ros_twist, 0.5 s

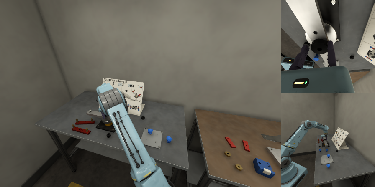R 692 -86 113, -1 -1 -100, 57 -82 0, 55. Base. Camera 12 129 664, 68 -54 -50, -62 -79 0

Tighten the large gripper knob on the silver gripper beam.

twist: {linear: {x: 0.006, y: -0.007, z: 0.034}, angular: {x: 0.00, y: 0.00, z: 0.00}}
gripper: {position: 0.055}
cmd_vel: {linear: {x: 0.000, y: 0.000}, angular: {z: 0.000}}
